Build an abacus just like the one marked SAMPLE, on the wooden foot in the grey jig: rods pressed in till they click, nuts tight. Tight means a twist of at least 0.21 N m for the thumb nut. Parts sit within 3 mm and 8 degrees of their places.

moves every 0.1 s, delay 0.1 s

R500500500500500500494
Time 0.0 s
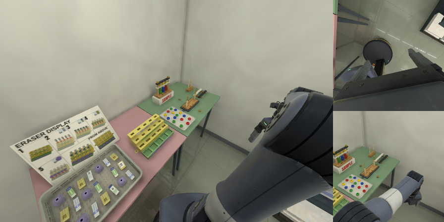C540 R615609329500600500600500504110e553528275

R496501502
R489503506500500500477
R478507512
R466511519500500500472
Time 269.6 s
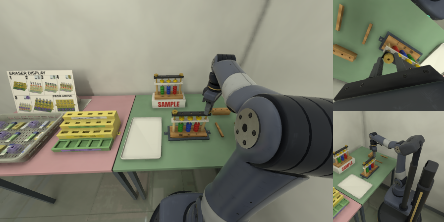C540 R553594358500600500443500418034e540530274

R500500500500447500500
R500500500500448500500
R501499499500448501500
R501499499500448501500
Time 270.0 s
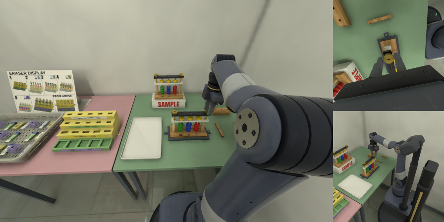C540 R553594358500600500519500402034e540530274

R500500500501447500500
R500500500501447500500
R500499500500448500500
R501499500500447500500
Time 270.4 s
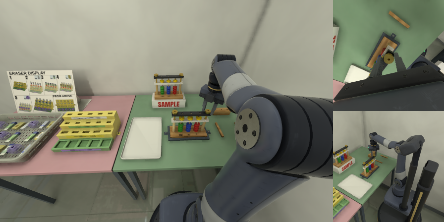C540 R553594358500600500583501444034e540530274

R501500499500447500500
R500500499500447500500
R500500500501447500500
R500500500501448500500
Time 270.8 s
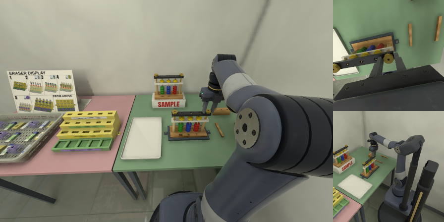C540 R553594358499600500598501521034e540530274

R501500499500448500500
R500500499500447499500
R500499500501447500500
R500499500500448500500
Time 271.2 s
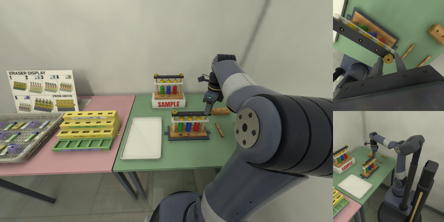C540 R553594358500600500554500584034e540530274

R501500500500447500500
R500500500500447500500
R500500499501448500500
R500500499501448500500
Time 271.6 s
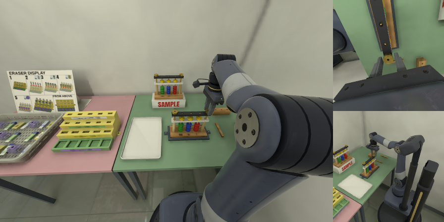C540 R553594358500600500478500598034e540530274

R501499499500451500500
R501499500500469500500
R500500500500489500500
hold
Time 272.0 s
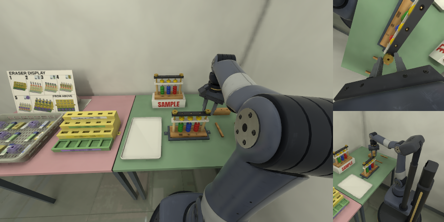C540 R553594358500600500423500564034e540530274

R500500500500500500480
hold
hold
hold
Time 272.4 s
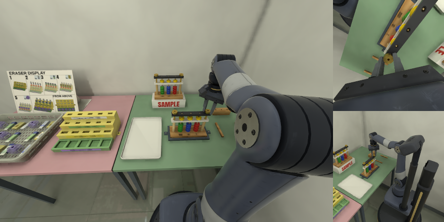C540 R553594358500600500422500562027e540530274

hold
hold
R501499499500523500500
R501499499500546500500
R501500499500555500500
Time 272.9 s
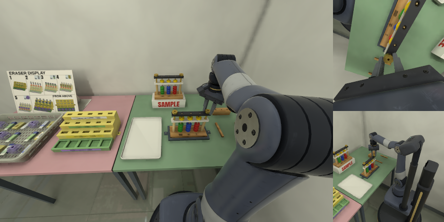C540 R553594358500600500438500579026e540530274

R500500500500555500500
R500500500500554500500
R500500500500555500500
R500500500500555500500
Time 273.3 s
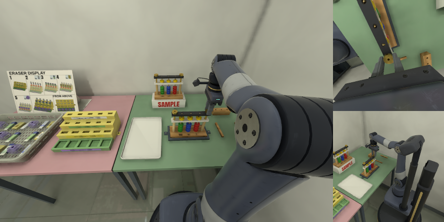C540 R553594358500600500506500600026e540530274

R500500500500554500500
R500500500500555500500
R500500500500555500500
R500500500500554500500
